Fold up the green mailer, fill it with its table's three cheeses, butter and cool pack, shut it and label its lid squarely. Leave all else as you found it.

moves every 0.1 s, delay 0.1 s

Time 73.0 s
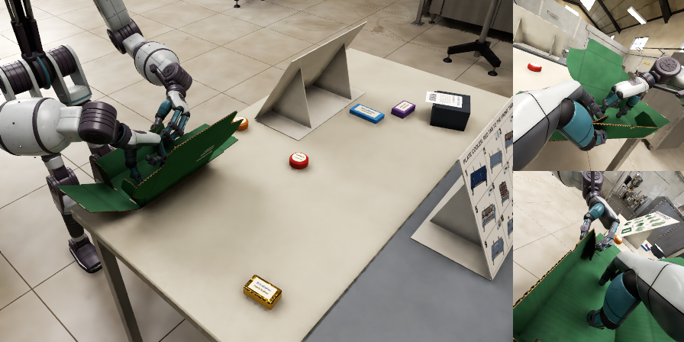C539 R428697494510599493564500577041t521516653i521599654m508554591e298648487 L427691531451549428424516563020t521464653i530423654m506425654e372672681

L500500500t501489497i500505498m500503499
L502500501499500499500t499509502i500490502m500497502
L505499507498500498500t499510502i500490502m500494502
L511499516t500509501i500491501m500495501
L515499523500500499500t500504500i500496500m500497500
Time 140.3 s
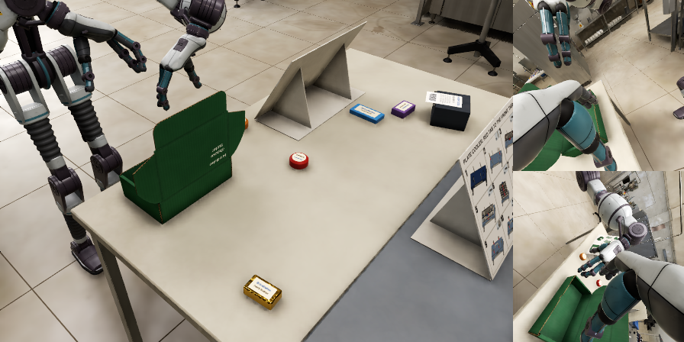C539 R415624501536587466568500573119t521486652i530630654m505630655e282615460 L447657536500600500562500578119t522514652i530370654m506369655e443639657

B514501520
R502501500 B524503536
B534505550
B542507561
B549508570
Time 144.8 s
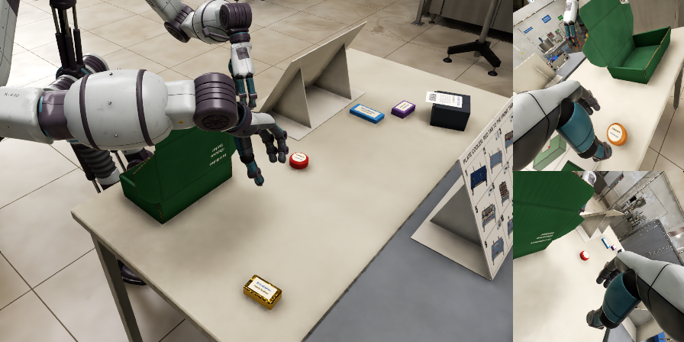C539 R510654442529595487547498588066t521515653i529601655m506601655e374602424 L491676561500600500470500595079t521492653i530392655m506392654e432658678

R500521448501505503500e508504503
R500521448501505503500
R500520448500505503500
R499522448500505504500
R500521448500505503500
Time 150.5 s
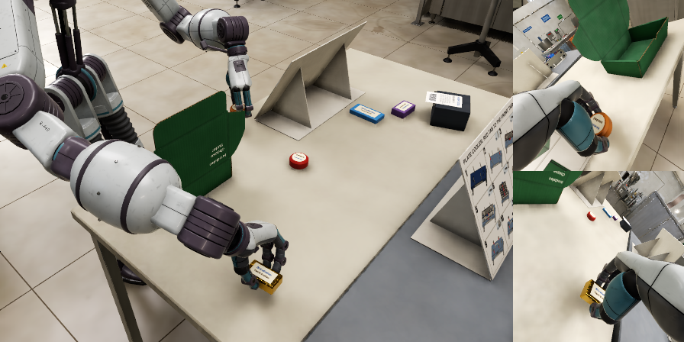C539 R507684394517598488559500580037t522531652i530588654m506589654e391610432 L489687561500600500470500595049t522479653i530408654m505411654e428660679

L499500501
L498500501
hold
R499500500 L499500501
hold
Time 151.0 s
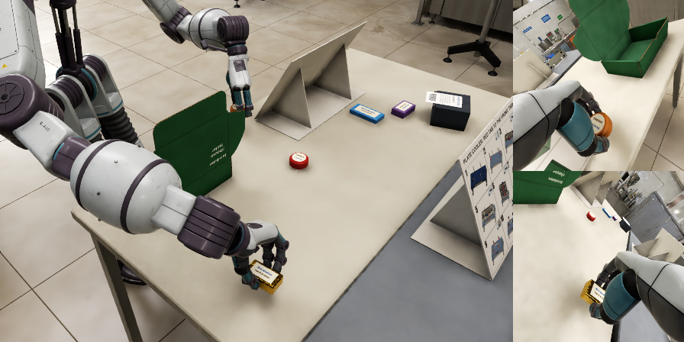C539 R507684394517598488559500580037t522531652i530588654m506589654e391610432 L489686561500600500470500595049t522479653i530408654m505411654e427660680

Rt503517496i499487497m501493498
hold
R497488500e493492493 L497493496500504500500
R491467498 L493480488500510500500t500478496
R482449494 L489473480500516499500
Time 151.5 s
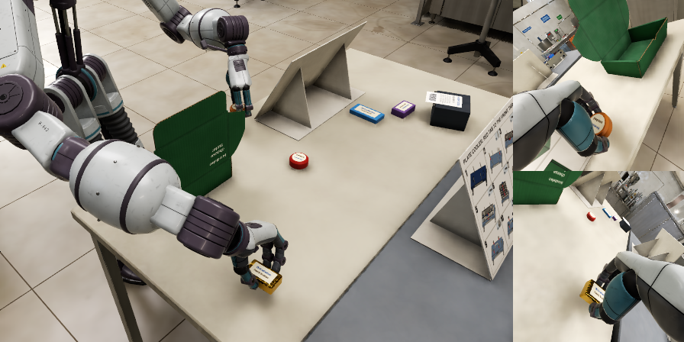C539 R506683394517598488559500580037t523531652i530588654m506588654e390609431 L488686561500600500472500596049t522479653i530408654m505411654e428660680

R473446493 L486478475500522500500e527492481
R468450492501501500500 L483487471500525501500
R467451491 L483491469500526501500
R466452493 L483493469500526500500
R463454499501501501500e458463484 L483493469500526500500
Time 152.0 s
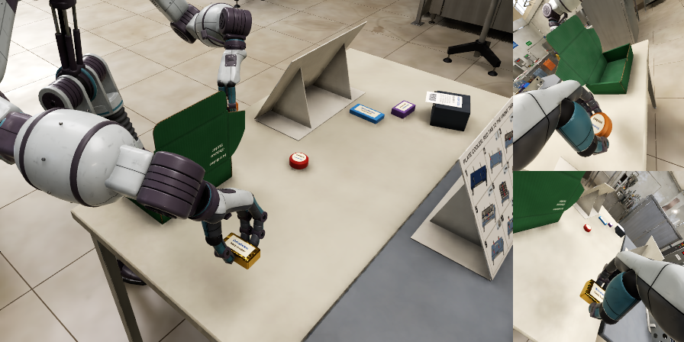C539 R491655391517598487560500580037t523531653i530588654m506588654e367594420 L480676547501600500514500599049t520479653i530408654m505411654e443655667

R459458506 L483493470500525501500
R455465516501501500500 L482493470500525501500
R454475525 L482493470501525501500
R456482533501501500500 L482493470501525500500
R457488537t500517496m500495498e460423500 L486494476500520500500
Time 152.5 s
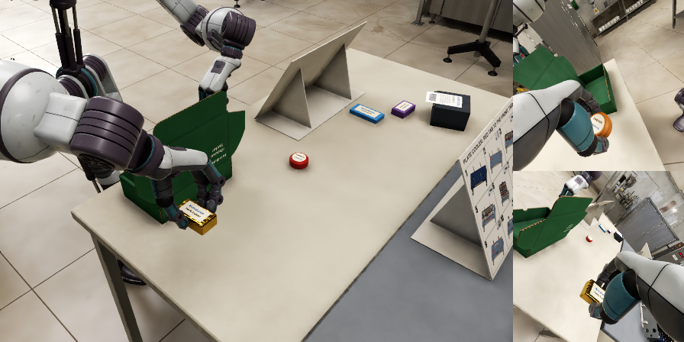C539 R472639397517598486562501579037t523531653i530588654m506588654e346573416 L471673533500600500552500585049t520479653i530408654m505411654e453652653

R457491539e465425507 L493498487500511501500
R456490539502501500500e467431512
R455491541
R455491541502501500500
R455489540
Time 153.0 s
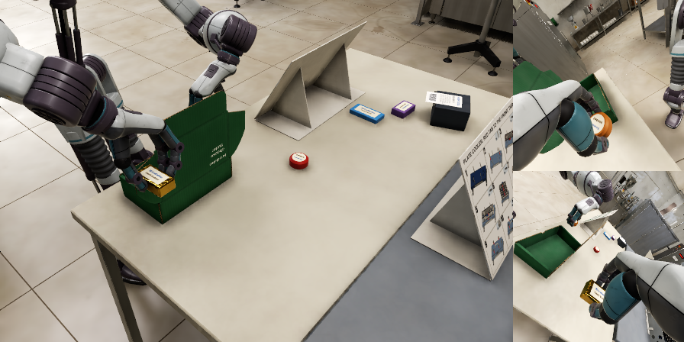C539 R449634419516598486563501578037t522531652i530588654m506588654e325531422 L467672527500600500567500574049t520479653i530408654m505411654e457650644

R455491539501501500500
R456492540e471462522 Lt502478496
R457492540501501500500e471465523
R457493542e471469524
R463501543e480478519
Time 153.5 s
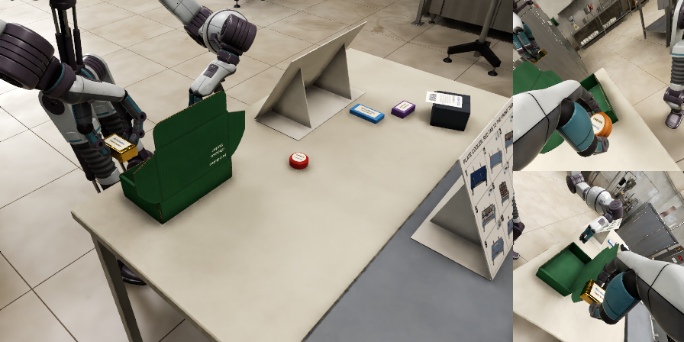C539 R427629440517598485564501576037t522531652i529588654m506588654e310511434 L468672527500600500567500574049t520479653i530408654m505411654e457649644

R477514544501501501500e497487508
R495528539e519499493
R514540530e536517478
R527544521501500500500e542532471
R531543516e541538471
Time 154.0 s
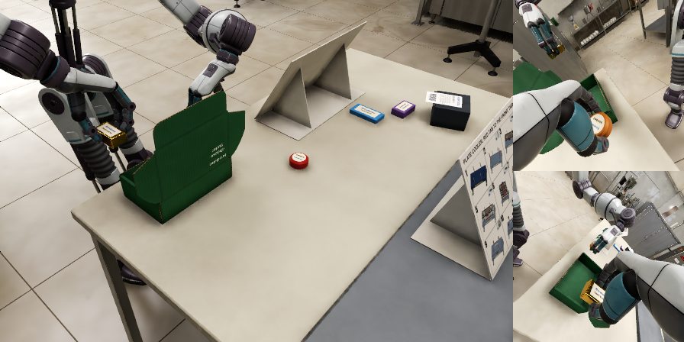C539 R421639459515598486565501576037t522531652i529588654m506588654e316510433 L467672527500600500567500574049t521479653i530408654m505411654e456650645

R529540515500501499500e540539476
R526537515500501499500e534542480
R525535515e523549482
R528536514
R531541514500501500500
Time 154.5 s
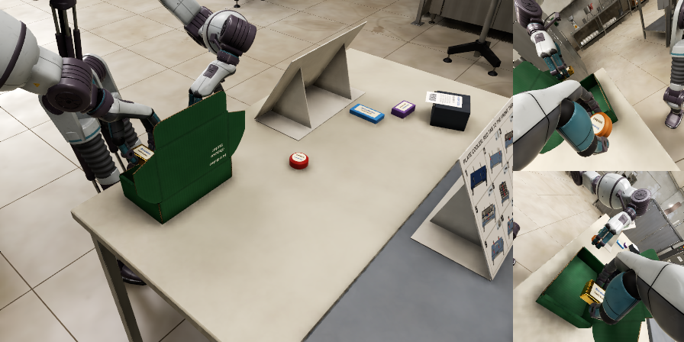C539 R438661467516598486566500575037t522531652i529588654m506588654e335539418 L467672527500600500567500574049t521479653i530408654m505411654e457649644

R524537512
R513518506
R504502501
R500499502499500499500
R499500501
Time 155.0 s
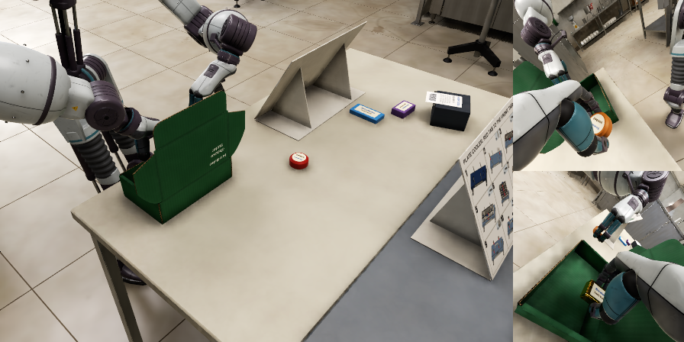C539 R446673470515598486567500574037t522531652i529588654m506588654e337557416 L468672526500600500567500574049t521479653i530408654m505411654e457649644

hold
R500500499
hold
hold
L501499500
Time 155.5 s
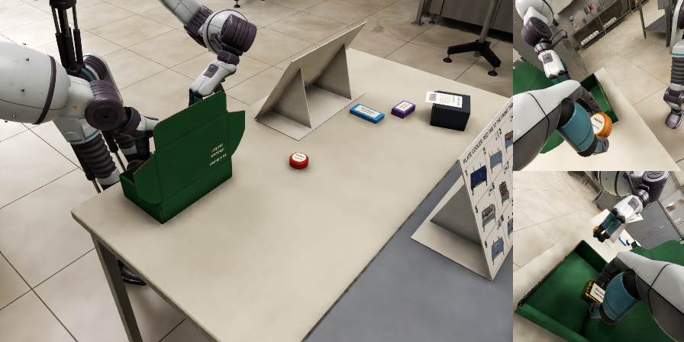C539 R446673470516598486567500574037t522531652i529588654m506588654e337557416 L467672527500600500567500574049t521479653i530408654m505411654e456649644

L501499499
hold
hold
Lt503478496m501507498
R500503500
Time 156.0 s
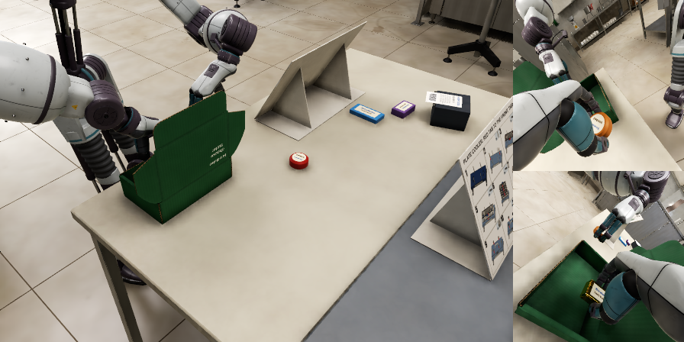C539 R446673470516598486567500574037t522531652i529588654m506588654e337557416 L468672526500600500567500574049t521479653i530408654m505411654e457649644

R501518500
R502535500
R503545499
R504544498
R504537498
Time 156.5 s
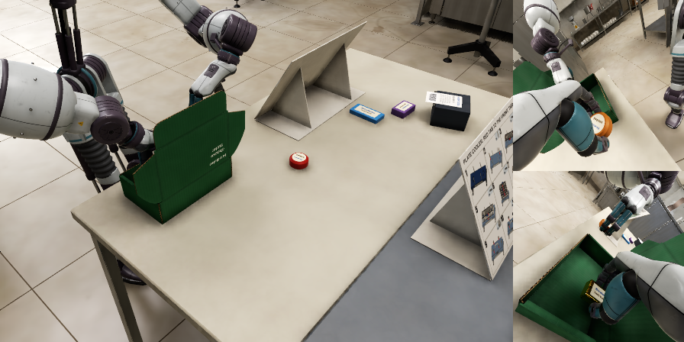C539 R447685470515598486567500574037t522531652i529588654m506588654e337569417 L468672526500600500567500574049t521479653i530408654m506411654e457649644

R502527498t500513497i500490498m500496499
R501513499t500504499i500497499m500499499
R500503499t500499500i500501500m500501500
hold
R500498500i500501500m500501500
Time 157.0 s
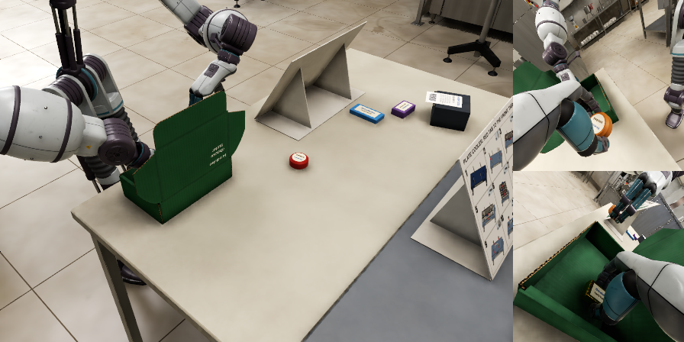C539 R448696469516598486567500574040t522529653i530589654m506589653e338580418 L468672526500600500567500574049t521479653i530408654m506411654e457649644

R500490500t501500500i500501500m500501500
R500479500t500498500i500503500m500503500
R499467501t500494500i500505500m500505500
R496460501t499493500 L498500498
R490459497t499495500i500502500m500501500 L489501484
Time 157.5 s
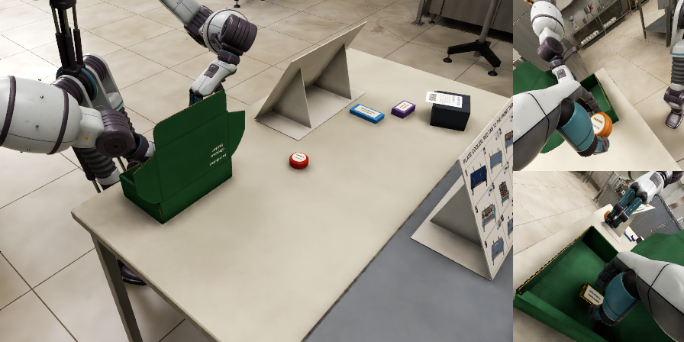C539 R448686469516598486567500574049t522525653i530594654m506594654e337569417 L468672526500600500567500574049t521479653i530408654m506411654e457649644

R482463491 L480501469
R474471484i500499500m500499500 L474501460e494507466
R470479481m500500501 L474501459
R479489486 L473505460
L476509463
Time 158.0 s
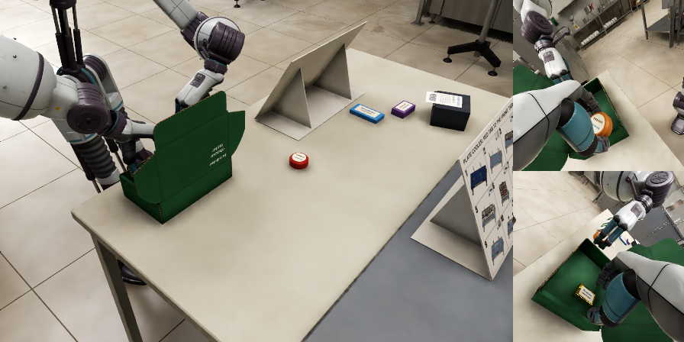C539 R436671464516598486567500574052t522522653i530594654m506594654e336539418 L456673510500600501567500574049t522479653i530408654m506411654e454652628

L482523473
L489535483
L495544494
L497545500
L498539504
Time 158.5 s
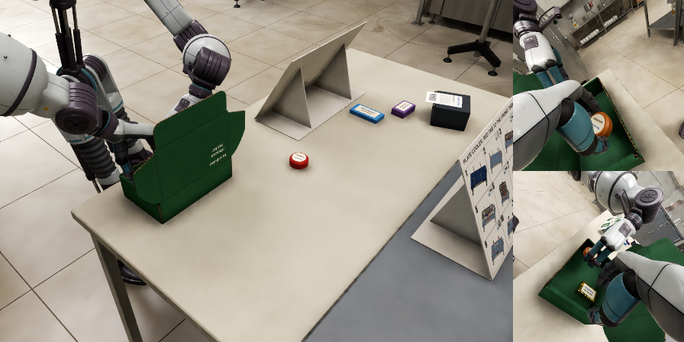C539 R436671463516598486567500574053t522522653i530594654m506594655e336539418 L449688500500600501567500574049t522479653i530408654m506411654e447656624

L498528504t501483498i500511499m501505499
L498514502t500494500i500504500m500502500
L499504501t500501500i499500500m500499500
Li500499500
R500500500 L501498500m500499500
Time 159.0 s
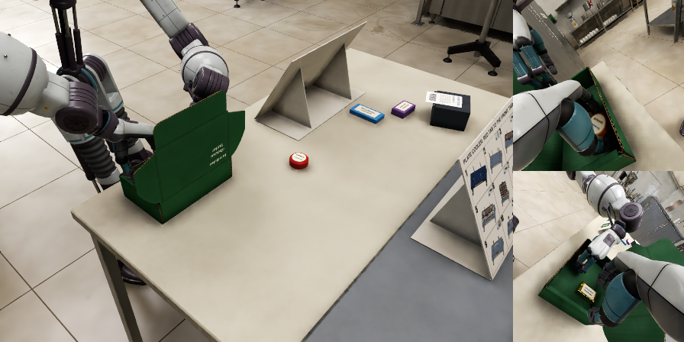C539 R436670463516598486567500574053t522522653i530594654m506594655e336539418 L448698501500600500567500574051t521481653i530407655m506410654e445658625

L500490500t500500499i500499500m500499500
L500479500t500502500i500497500m500497500
L501467499t500504500i500495500m500496500
L503460499t500503501i500497500m500494500
L507459506t500500501m500495500
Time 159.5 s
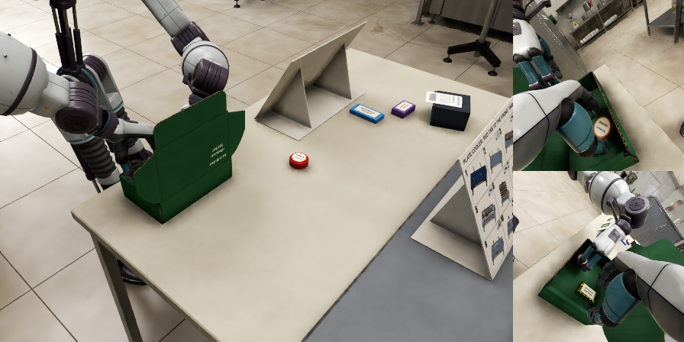C539 R436670463516598486567500574053t522522653i530594654m506594655e336539418 L449688501500600500567500574059t521484653i530402655m506406654e448655624

L511462515t500498500
L513471527e509495517
L515477531
L510488523
hold
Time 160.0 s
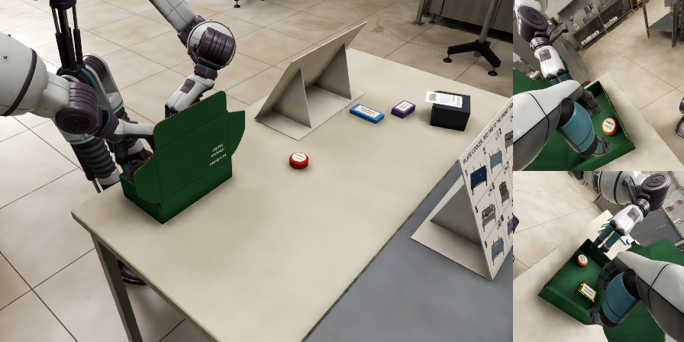C539 R436671463516598486567500574053t522522653i530594654m506594655e336539418 L455672511500600500567500574060t521482653i530402655m505402654e453652632

hold
hold
hold
hold
R500499501
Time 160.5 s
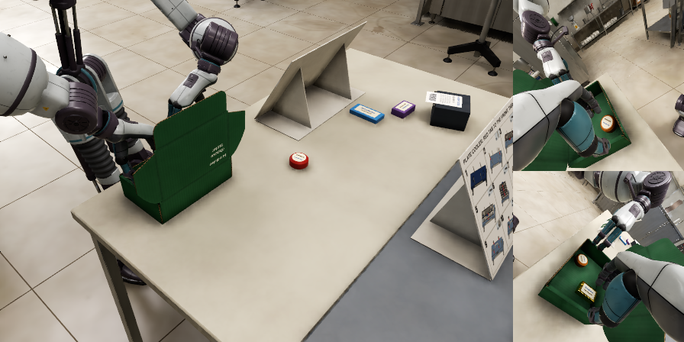C539 R436671463516598486567500574053t522522653i530594654m506594655e336539418 L455671512500600500567500574060t521482653i530402655m505402654e454652632

R501498501
hold
hold
hold
hold
B500502498
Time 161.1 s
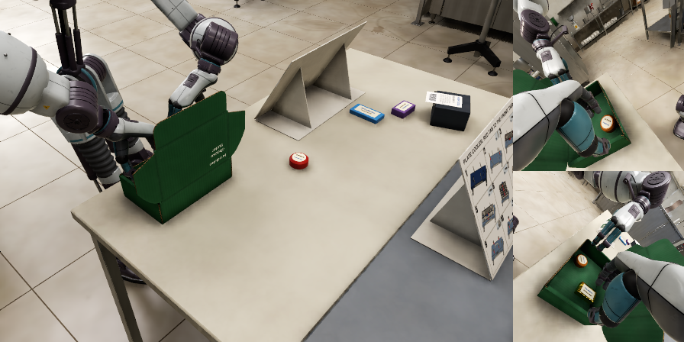C539 R436670463516598486567500574053t522522653i530594654m506594655e336539418 L455672512500600500567500574060t521482653i530402655m505402654e454652632

B499505495
B499508492
B499510490
B499512488
R500500500 B498514486
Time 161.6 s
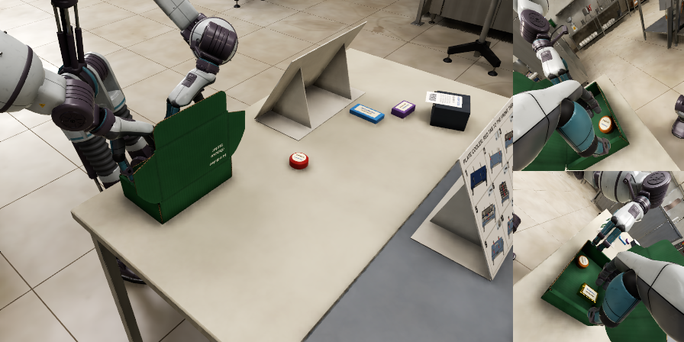C539 R433670465515598486569500573053t522522653i530594654m506594655e333539421 L454671513500600500569500572060t521482653i530402655m505402654e455652633

B497517483
B497519480
B498522478
B498524476
B497526474
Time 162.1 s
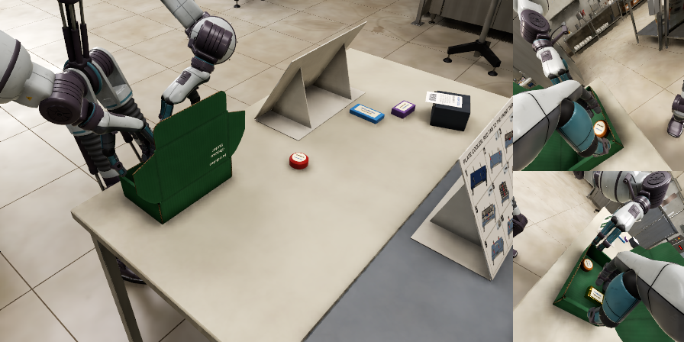C539 R426670470514598485573500568053t522522653i530594654m506594655e324539433 L449671517500600500574500568060t521482653i530402655m505402654e458652636

B496528472
B496530470
B497531468
B497533467
B496535466
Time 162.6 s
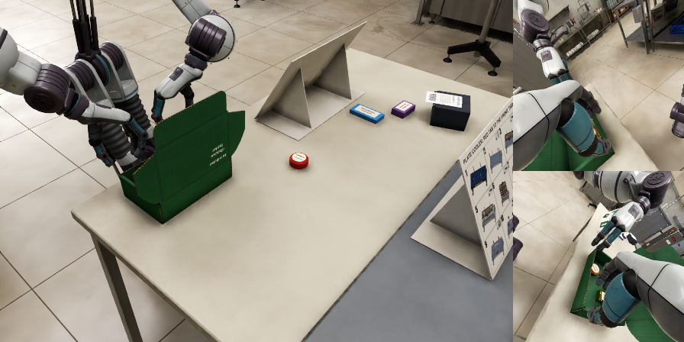C539 R415670480513598483580500560053t522522653i530594654m506594655e310539453 L443671524500600500580500559060t521482653i530402655m505402654e465652641

B496536464
B496537462
B496539461
B496540460
B496541459
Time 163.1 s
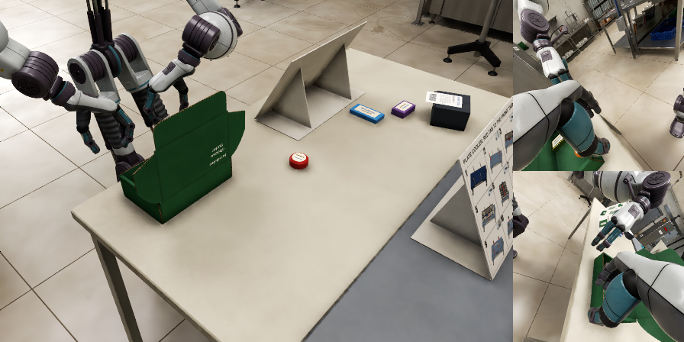C539 R403670493510598482587500549053t522522653i530594654m506594655e296539480 L437672533500600500588500548060t521482653i530402655m505402654e474652646

B496541458
B496542458
B496542457
B495543457
B495543457
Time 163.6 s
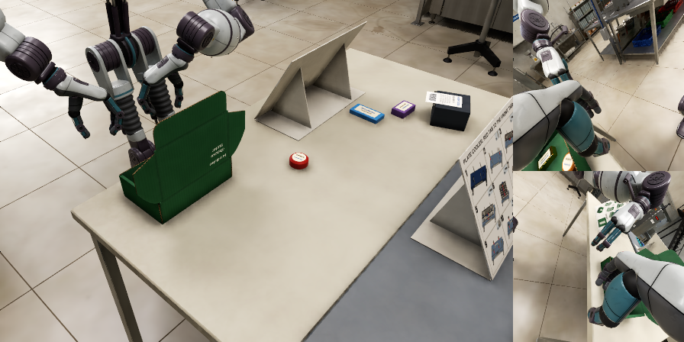C539 R391670512507598480594500533053t522522653i530594654m506594655e282539520 L431672545500600500594500533060t521482653i530402655m505402654e487652651

B495543457
B496543457
B496542457
B496542457
B496541458
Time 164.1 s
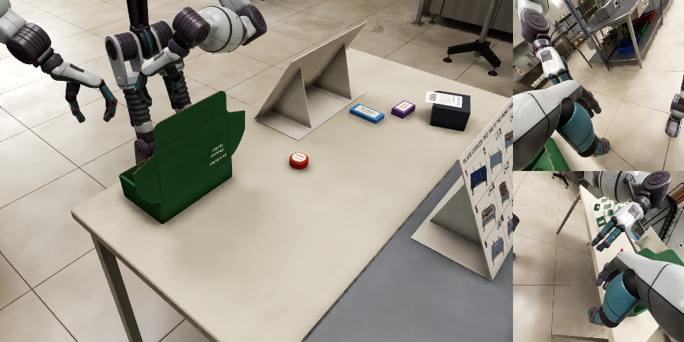C539 R383670529504598479598500520053t522522653i530594654m506594655e277539548 L428671557500600500598500520060t521482653i530402655m505402654e496652654

B496541459
B496540460
B496539461
B496538462
B496536463
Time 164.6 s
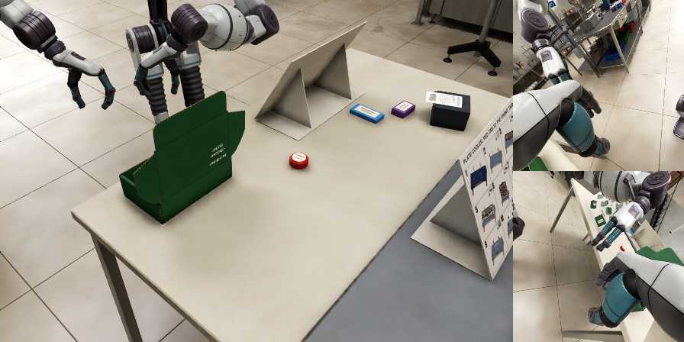C539 R378670548501598479600500506053t522522653i530594654m506594655e275539582 L426671569500600500600500505060t521482653i530402655m505402654e508652654

B496535465
B496533467
B496532468
B497530470
B497528472
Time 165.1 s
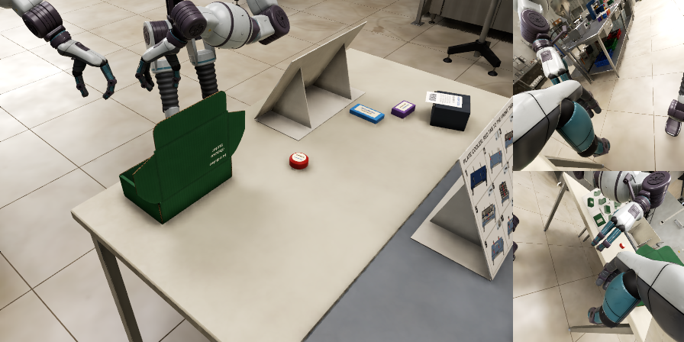C539 R375670565498598479600500492053t522522653i530594654m506594655e279539617 L426671580500600500600500492060t521482653i530402655m505402654e519652654

B497526474
B497524475
B497522478
L500500500 B498520480
B498517483
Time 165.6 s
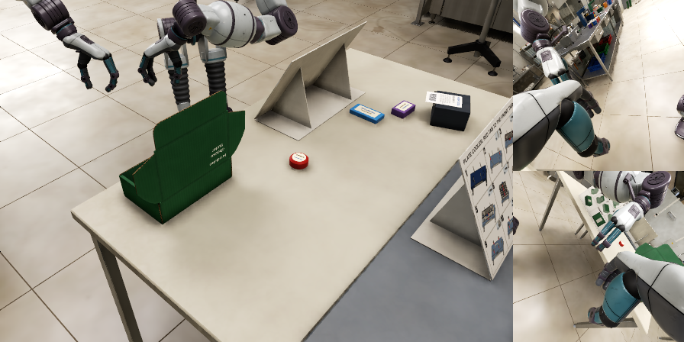C539 R375670576497598479599500485053t522522653i530594654m506594655e282539633 L426671586500600500599500484060t521482653i530402655m505402654e525652653

B498515485
B498512487
B499510490
B499507492
B499505495
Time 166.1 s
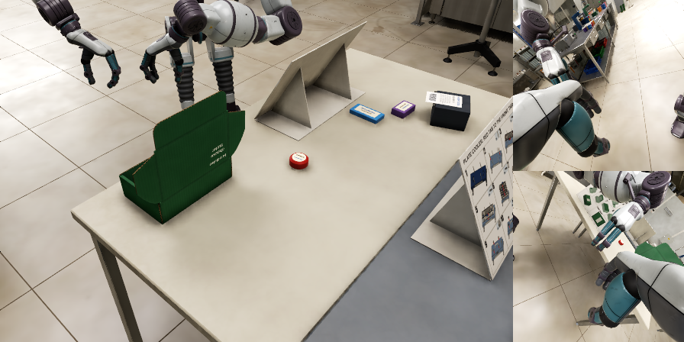C539 R375670582496598479598500480053t522522653i530594654m506594655e286539646 L427671590500600500598500479060t521482653i530402655m505402654e529652652

hold
hold
hold
L520488493499497500500t500502500i500498500m500498500
L541477487498494500500t500506500i500494500m500494500
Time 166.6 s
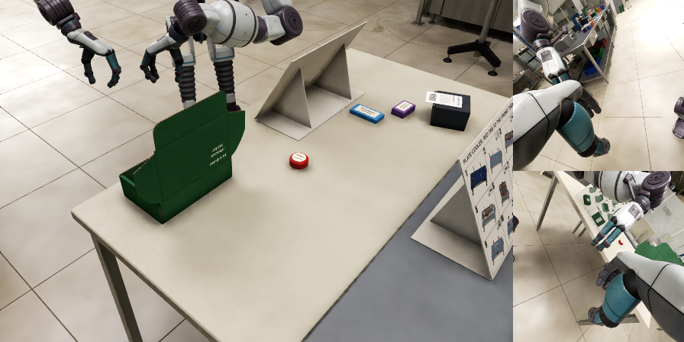C539 R375670583496598479598500479053t522522653i530594654m506594655e286539646 L429670590500600500598500480061t521483653i530401655m505401654e531652652

L553471483498492500500t500509500i500491500m500491500
L553474484499492499500t500511500i500489500m500490500
L552474483499492499500t500511500i500489500m500489500
L550474483498492499500t500511500i500489500m500489500
L549474484498492499500t500508500
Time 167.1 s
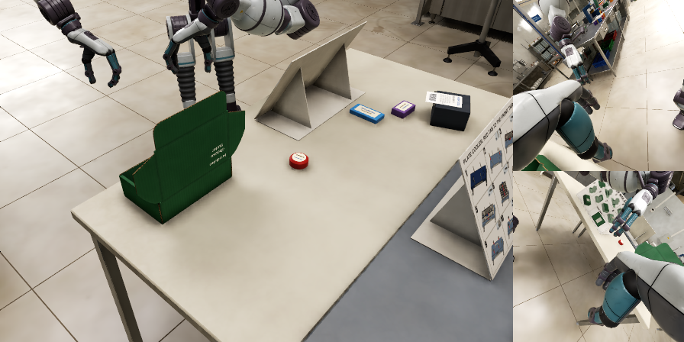C539 R375670583496598479598500479053t522522653i530594654m506594655e286539647 L453657581501600497600499493089t521496653i530387655m505387655e545646653

L550473484498492499500
L552473484499492500500
L552475484499492500500e523486505
L551474484499492499500e522486504
L549474484498492499500
